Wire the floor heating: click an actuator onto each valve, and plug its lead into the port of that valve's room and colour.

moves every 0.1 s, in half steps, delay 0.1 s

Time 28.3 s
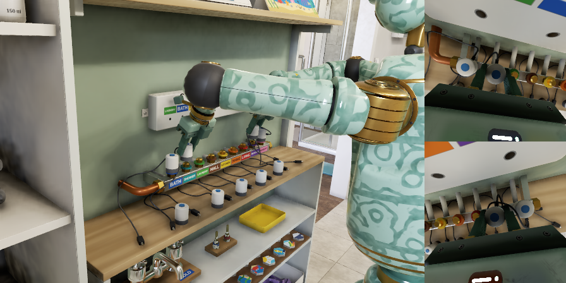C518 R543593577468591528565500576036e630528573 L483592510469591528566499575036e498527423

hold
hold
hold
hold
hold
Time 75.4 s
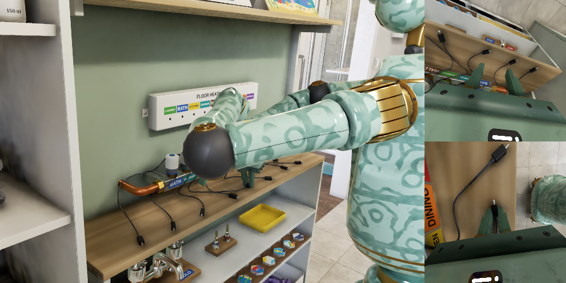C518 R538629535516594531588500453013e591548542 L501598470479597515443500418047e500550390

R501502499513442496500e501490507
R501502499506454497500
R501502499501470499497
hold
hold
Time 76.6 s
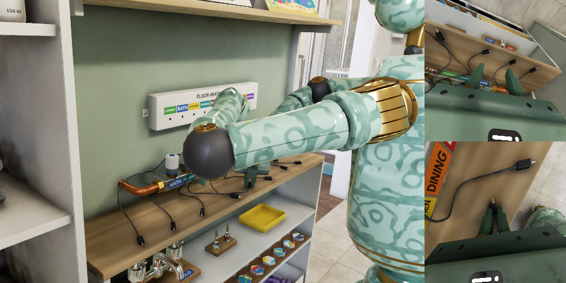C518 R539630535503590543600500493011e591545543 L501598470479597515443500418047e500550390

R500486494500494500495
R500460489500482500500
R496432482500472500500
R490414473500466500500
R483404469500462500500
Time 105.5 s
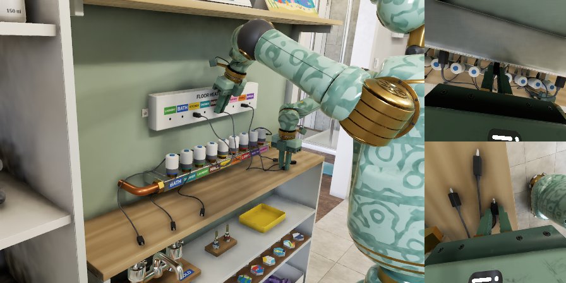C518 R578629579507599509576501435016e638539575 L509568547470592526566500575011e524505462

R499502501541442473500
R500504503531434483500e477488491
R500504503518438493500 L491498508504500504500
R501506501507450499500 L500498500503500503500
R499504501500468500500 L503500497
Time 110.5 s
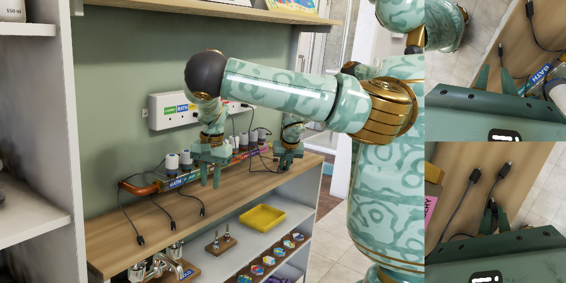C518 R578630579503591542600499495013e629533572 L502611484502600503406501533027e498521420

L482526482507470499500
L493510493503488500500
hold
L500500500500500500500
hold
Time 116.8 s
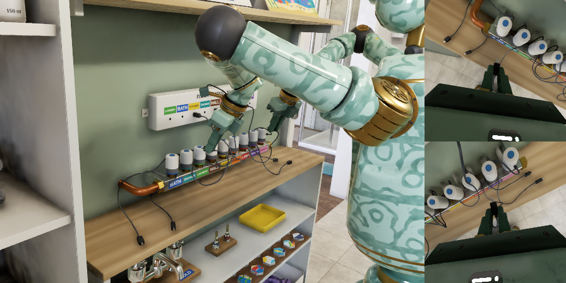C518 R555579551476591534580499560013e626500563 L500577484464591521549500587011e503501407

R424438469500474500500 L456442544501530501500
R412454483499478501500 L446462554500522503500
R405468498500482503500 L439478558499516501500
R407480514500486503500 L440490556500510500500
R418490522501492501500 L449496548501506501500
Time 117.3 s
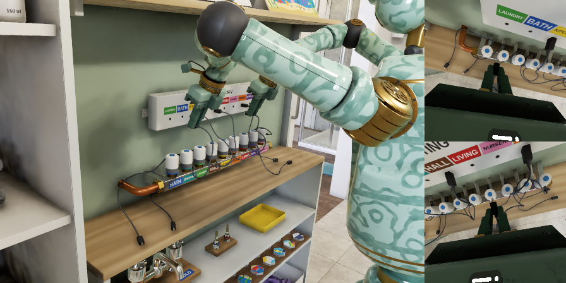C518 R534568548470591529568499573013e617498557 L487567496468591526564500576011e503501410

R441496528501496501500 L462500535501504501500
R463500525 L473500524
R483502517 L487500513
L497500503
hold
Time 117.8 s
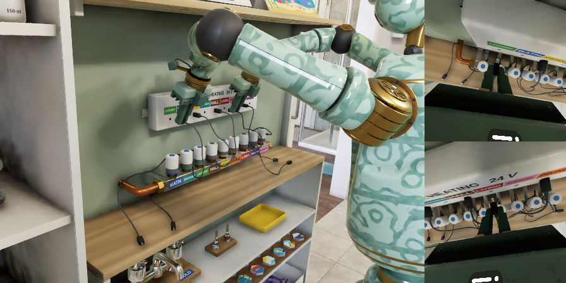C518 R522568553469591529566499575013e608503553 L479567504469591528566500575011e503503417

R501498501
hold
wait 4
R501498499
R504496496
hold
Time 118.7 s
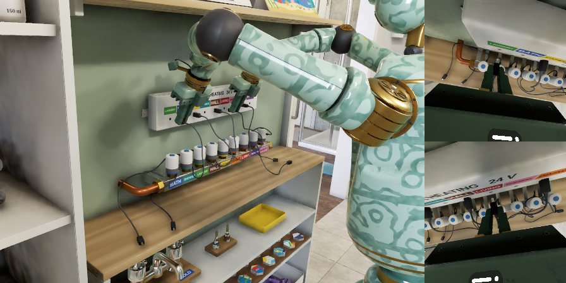C518 R522568554469590529566499575013e608503553 L479568504469591528566500575011e503503417

hold
hold
R494498506499500499500 L490500510
R487498510 L480500517
R483500514 L479498518
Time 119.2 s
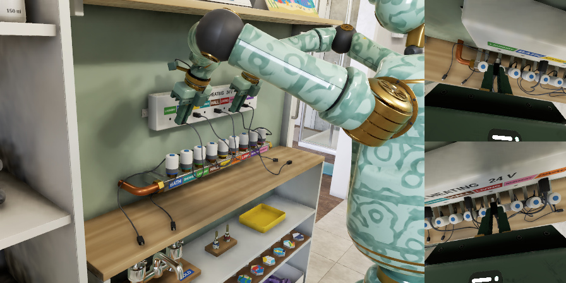C518 R522567554469591529566499575013e608503553 L478568504469591528566500575011e503504418

R483500514 L482498515
R483498514 L484498516501500501500
R483496517501500504500 L483498517503500503500
R479498518503498506500 L482498518
R477498520 L482498518
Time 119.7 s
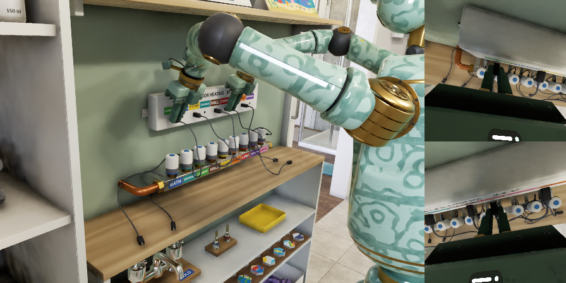C518 R519567556470591528567499575013e605505552 L474568508469591528566500575011e503505423

L484498516504502504500
R483498514
L484498513504500504500
hold
L484498516
R486498514 L486498514
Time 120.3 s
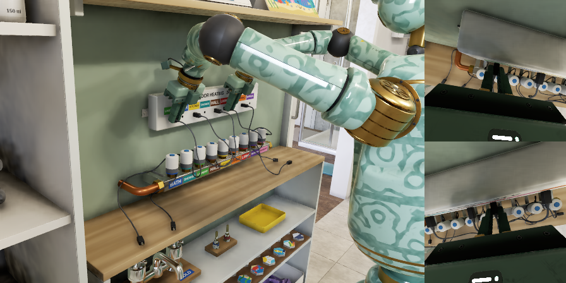C518 R518567557470591527566499575013e604506551 L474568508469591527566500575011e503506424

R493498507 L493500507503500503500
R501500499501500501500 L501500499501500501500
R503498497 L503500497
hold
L501500499500502500500
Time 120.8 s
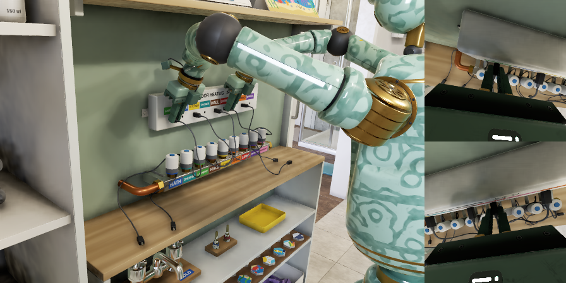C518 R518567557469591528566499575013e605505552 L474568508468591528566500575011e503505422

hold
hold
R501498499500500500514 L501500499500500500516
hold
hold
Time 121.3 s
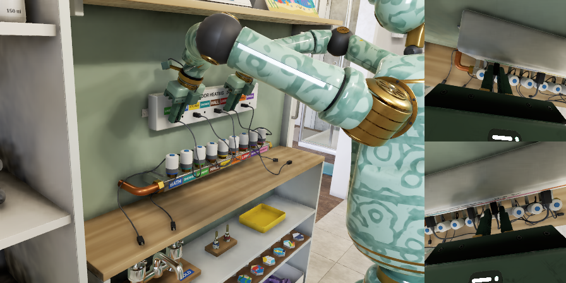C518 R518567557469591528566499575027e605505552 L474568508468591528566500575024e503505422

hold
R506496497 L504494499
R518480485 L516478487
R535466468 L533464470
R561472445 L555470451
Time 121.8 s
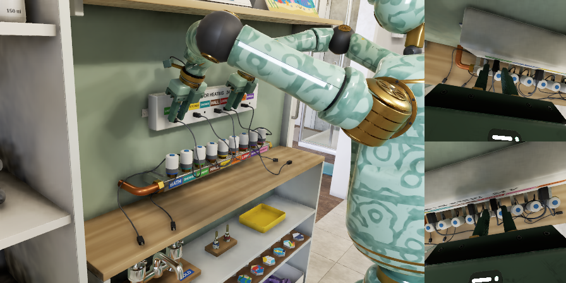C518 R521564554469591528566499575027e608501552 L477564505468591528566500575027e503502418

R581488434 L570488437499496499500
R592508445499508499500 L570508428497484497500
R595526468494520497500 L562524427496468493500
R590546503492532497500 L541544431494444489500
R585558534490540496500 L517558441493426487500
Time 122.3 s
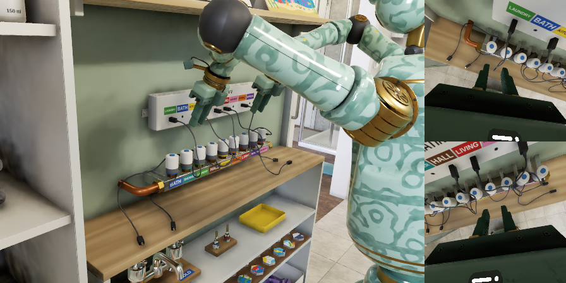C518 R542566542472592529573501568027e618495556 L492566489467592521553499585027e504499407

R578564553489544494500 L500564449493420484500
R575564558489544494500 L492562458496420482500e490522521
R572564558490544496500 L487562459500420483500
R572564558490546499500 L486564460501418484500
R569564561490546501500 L486564463504418484500
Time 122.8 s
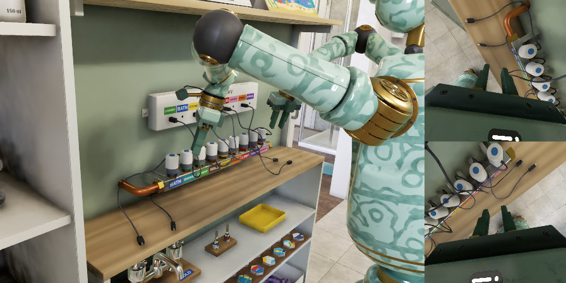C518 R563583557487595528594503534027e630502566 L491583476475597495481500598027e502504410

R565564565490546501500 L485562465506420486500
R559562571490546501500 L483560466510420487500
R552562575490544501500 L479562467511420489500
R545562579492544503500e541554519 L476562470513420490500
R541560584493544504500e540564517 L475562472514420492500
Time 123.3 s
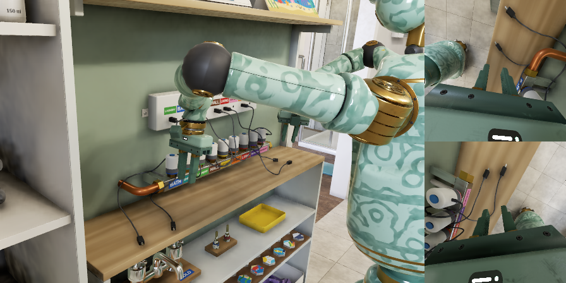C518 R579601575496597522599506491027e644514574 L486600467494599491418501558027e498518406

R536560585493542504500 L475562472516420496500
R534558582493540504500 L475558474514424497500
R528544568494534506500 L479546482513438499500
R521532550497526506500 L484532487508456500500
R510516527500514503500 L493516493504478501500
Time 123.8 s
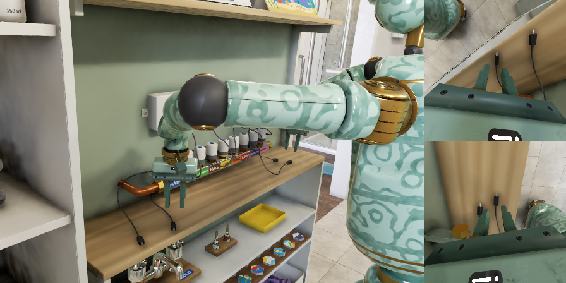C518 R588615596500599516589508456027e651528577 L480615461501600502400501495027e497530397

R503506508 L499506496501492501500
L499500499501498501500
hold
R500498500
hold
hold
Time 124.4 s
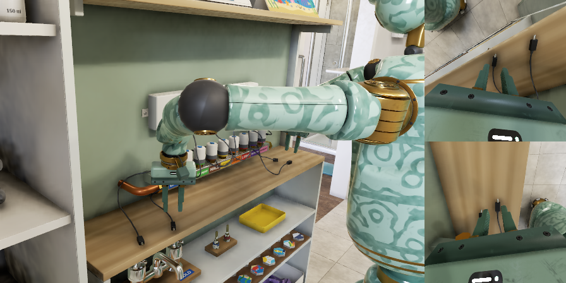C518 R588617598500599516588508453027e652530577 L479616461500600503401500488027e497532395

hold
R499512496514500492500 L501518501500494500500
R497528494530500485500 L503536503500488500500
R494540491534502480500 L501544504500488500500
R496542490531502483500 L501540504500492500500
R497540492520500489500 L500534503e499512516
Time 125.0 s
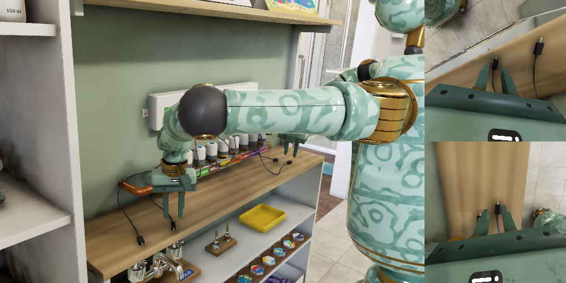C518 R588622597509594532588508454027e643531576 L479623461500600503402501482027e497535397

R499532493 L501528501501498501500
R500520497 L501516501
hold
hold
hold
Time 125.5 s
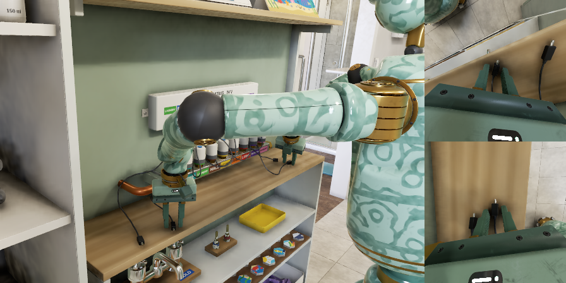C518 R587629596514590541589507454027e636535575 L479629462500600503402500480027e497538399

R501500499500500500473 L501498499500500500489
hold
hold
hold
L500498500500510500500
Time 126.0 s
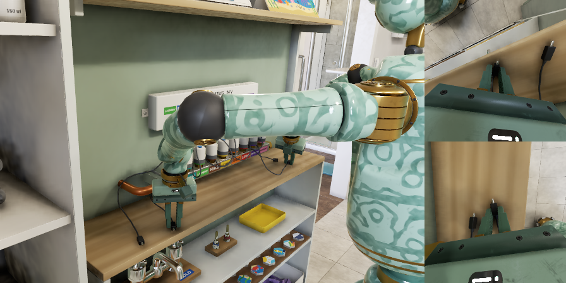C518 R587629596514590541589507454013e636535575 L479629462500600503402500480016e497538399

L500498500500528500500
L501500499500548500500
L503500500500564500500
L503498500497570500500
L503498500493572501500
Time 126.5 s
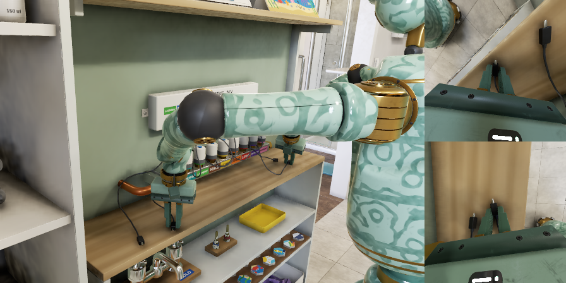C518 R587629596514590541589507454013e636535575 L479629462501600503403501526016e496537400

L504500499483568508500
L503500497466558520500
L501500499457550531500e500494568
L500498500460548537500
L501500499472554531500
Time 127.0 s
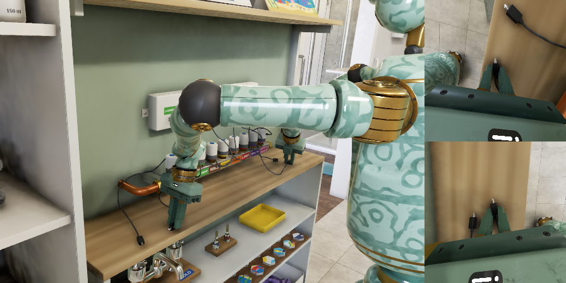C518 R587629596514590540589507454013e636535575 L480629462482596481427500569016e496535411

L500500500484564521500e501488513
L501502499493562510500
L503502497499550501500
L501502499500532500500
hold
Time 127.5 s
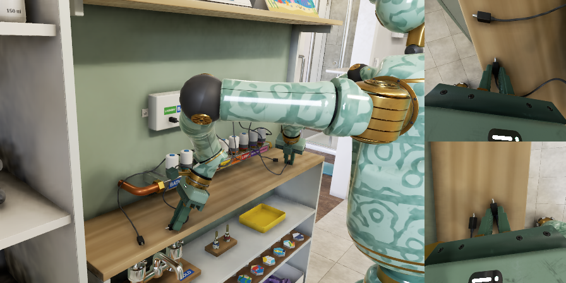C518 R587629596514590541589507454013e636535575 L480629461460591487470501595016e496532414

hold
L501500499500500500484
hold
hold
hold
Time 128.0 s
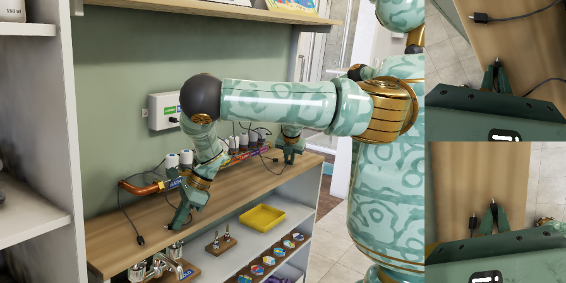C518 R587629596514590541589507454013e636535575 L480629461459590488474500596011e496532413

hold
R500488497500492500500 L506486503501506499500e499498487
R500468492500480500500 L516460507501518499500e499488470
R499444484500468500500 L528434517500528500500
R494428477500458500500e548458506 L538418527499534501500
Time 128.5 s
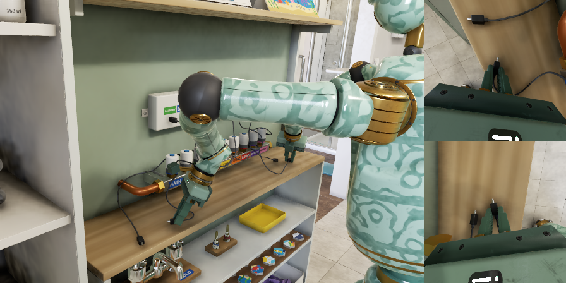C518 R587625595509590542593507463013e638532575 L482624462459591493482500598011e496531410

R492422475500454500500e545462503 L545416540500536500500
R487422470500454497500e540458500 L548420548500534500500
R483422466500456497500e527454496 L549424552500532500500
R482424465500458497500e523456494 L549428555499530499500
R480424463500458497500 L551428557499530499500
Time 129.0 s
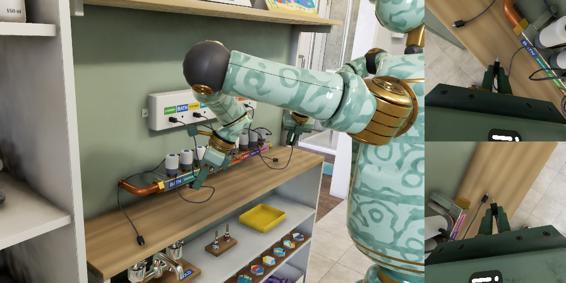C518 R583604587492590542600506504013e649521576 L494602474458591506514500599011e498517411

R480426463500458497500 L552428558500530500500
R479426465500460497500e523476494 L551426557500530500500
R479426465500460497500e520480494 L551428557500530500500
R475426466500458497500e511474492 L546430561500530500500
R468426467501458496500 L542432568501530499500
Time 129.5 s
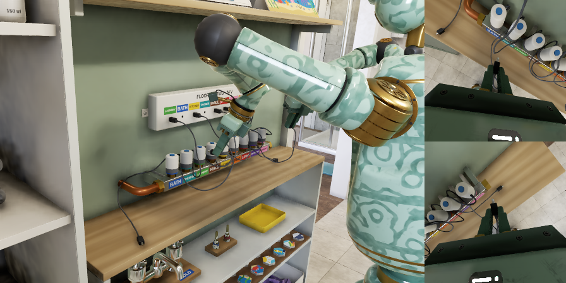C518 R578584577479591536591504542013e655512574 L508583490461591517541501591011e502505419

R456432476503460497500 L532440575501528499500
R445438487501462499500 L521448584500526500500
R435454500501468499500 L508458593501522501500
R426470511501476499500 L495470600503516500500
R426482522501482499500 L481482598501512499500
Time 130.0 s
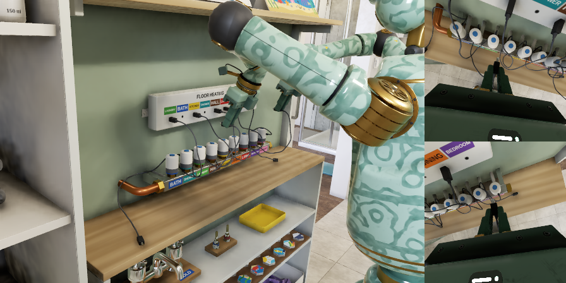C518 R561568574470591529570501571013e647504571 L514568515467591526562500578011e509499435

R433490529503488500500 L470490589500510500500
R449496531 L464494572501506501500
R463500528 L464498549
R479500518 L473502527
R490500507500500500500 L486502511501500501500
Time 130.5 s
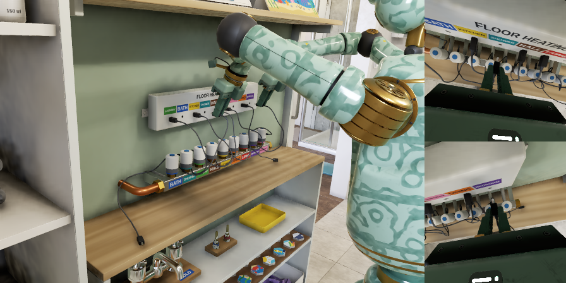C518 R549567581469591528566500575013e637505569 L506567532469591527566500575011e513503446

hold
L499498499
hold
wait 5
L500498497
hold
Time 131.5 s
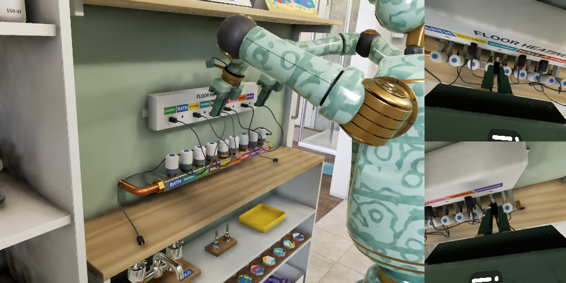C518 R548567582469591528566500575013e636505569 L505568533468591527566500575011e513504447

hold
R500498500
R493498507 L494500506
R487498513 L487500513
R483500514 L483500517
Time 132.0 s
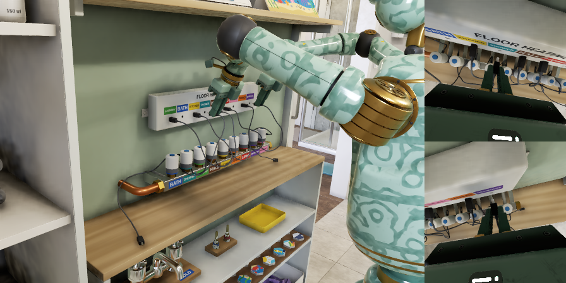C518 R547567583469591528566500575013e636505569 L504568533468591527566500575011e513504447

R482500515 L482500515
R484498516 L483498514501500501500
R484496516503500503500 L483498514503500503500
R482498518 L480500517
R480498520 L479500518504500504500
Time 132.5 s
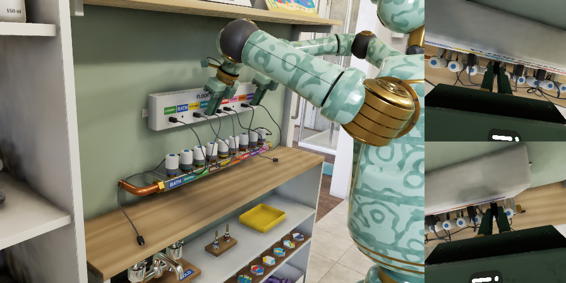C518 R544567586470591527566500575013e631507568 L501568536469591527566500575011e514507451

R480498520
hold
hold
R494498506 L494498503501502501500
R501498499503500503500 L503498497500502500500
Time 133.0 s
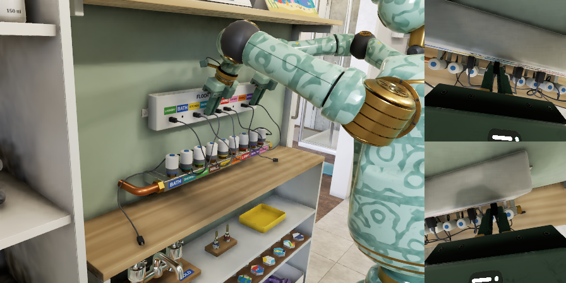C518 R543567586470591527566500575013e631507568 L500568537468591528566500575011e514507451

R503498497 L504500496
hold
R501498499
hold
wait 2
R503498497
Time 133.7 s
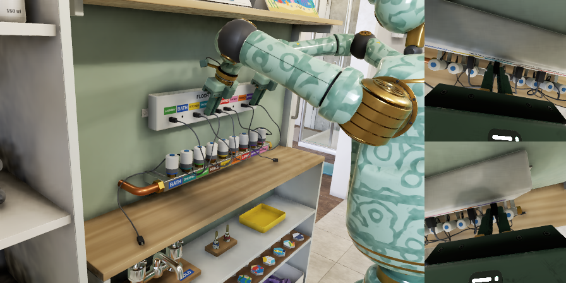C518 R543567586469591528566500575013e632507569 L500568537468591528566500575011e514506450

hold
R504496496499500499500
hold
hold
R504498496500500500514 L503500494499500499516
hold
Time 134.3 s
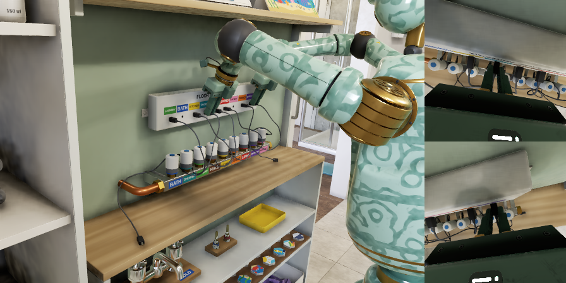C518 R543567586469591528566500575013e632507569 L500568537469591528566500575019e514506450

L503498497
hold
hold
hold
R501496499 L503496497
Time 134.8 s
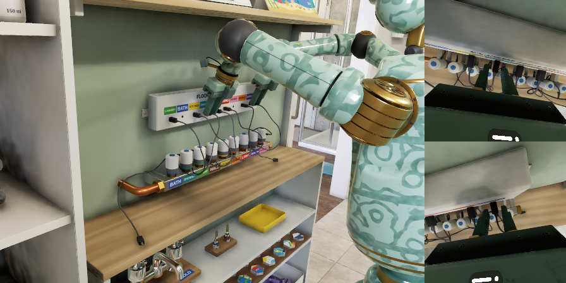C518 R544567586469591528566500575027e632507569 L501568537469591527566500575027e514506450

R509484492 L516480484
R521472482 L533464470
R538472465 L555470451
R552482453 L572488434500496500500
R561492448 L565504421499486499500
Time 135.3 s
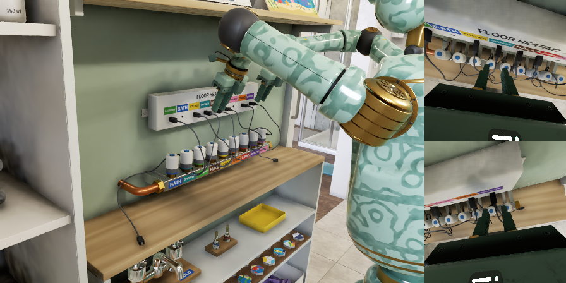C518 R549563581469591528566500575027e636504569 L509562529468591528566500575027e513501445

R564500448497502500500 L548516412499474496500
R565510455496508499500 L514532410497456494500
R569518465493518499500 L482544411496438493500
R571530478489526500500 L461550415494428491500
R569540490484534501500 L451552419496426490500
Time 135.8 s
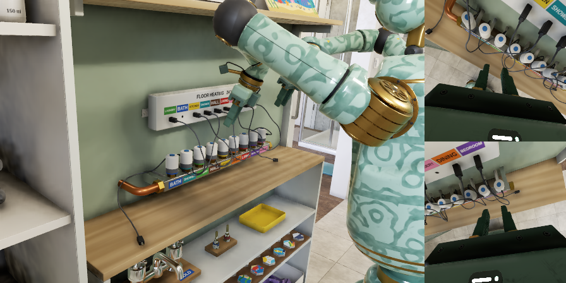C518 R567565569471592527573503569027e651502570 L514570506464592513533500594027e510497434

R566550502483540503500 L448552419497426492500
R564552510482544504500 L448552419499426493500
R558554516482548507500 L448550422501426493500
R552558521482552510500 L448550422501428493500
R540558526480554514500 L448550422501428493500
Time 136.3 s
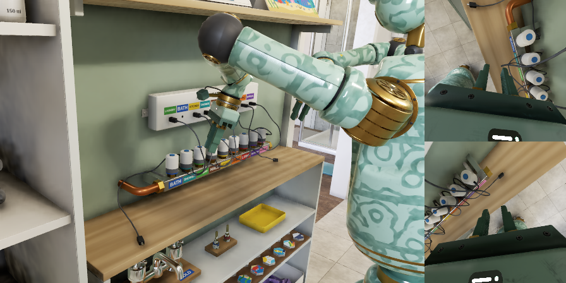C518 R584579571476595522593516533027e665511573 L500584485471595489465500594027e503505425

R525558531482556518500e535538502 L447552423504428493500
R510556535484558521500e523534503 L444550426506428494500
R496552541486558523500 L442550428506428494500
R484550544489558525500 L442550431507428496500
R477548545491556525500 L439548433506428497500
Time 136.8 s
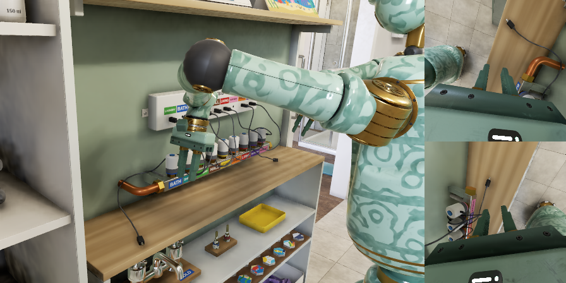C518 R586595582469592523589536473027e672524574 L483599463490597479411501545027e497519407

R476552541494548523500 L438548435507428499500
R474556537499538518500 L438550435508430500500
R474556531501524513500 L438550435507430501500
R474554525501512507500 L439546439507432501500
R479544518 L451536450507446501500
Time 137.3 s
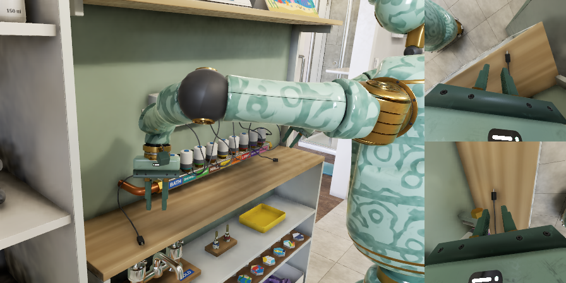C518 R580610591465589530571546448027e665533576 L466612446504599484402501480027e497530396

R486530511 L465526465504462501500
R493514504 L482514482501480501500
R499506501 L493504493500492503500
hold
hold
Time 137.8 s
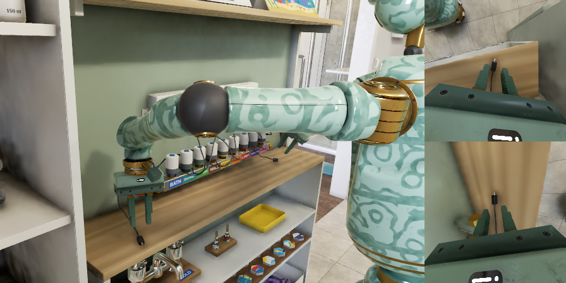C518 R578615593465588531571547448027e662535577 L461616441506599487408500462027e497533394

R500498500
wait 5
R500500500
hold
L501500499
R500498500
hold
R497502500500502500500 L500502500
R491518506500506497500 L499516504494496497500
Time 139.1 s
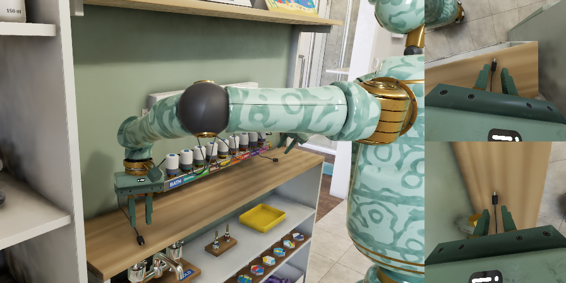C518 R578615593465588531571547448027e662535577 L461616441506599487407500462027e497533394

R484536513501508493500 L497532508489494494500
R479544515500508492500 L496542510489496494500
R482544515500508494500 L497542508492498497500
R487536513500506497500 L500536506
R491528508e475510497 L499528504
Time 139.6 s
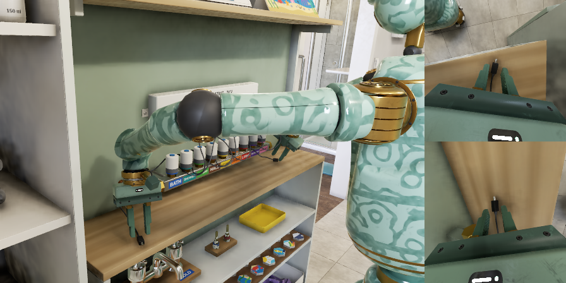C518 R573625597472590533570543443027e652539577 L460626443510597479409501459027e496538404

R496516504 L499516501
hold
hold
hold
R500500500500500500473 L500498500500500500489
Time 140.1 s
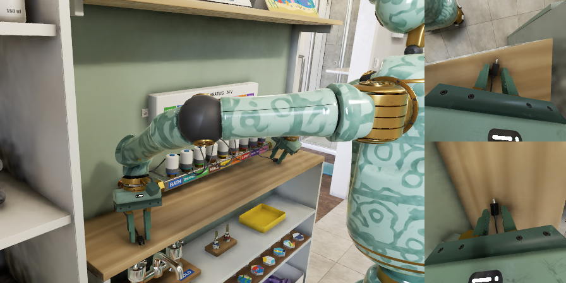C518 R573628598472590533570543442027e649540576 L460629444510597479409500459027e496540406

hold
hold
hold
L500500500500502500500
L501498501500518500500
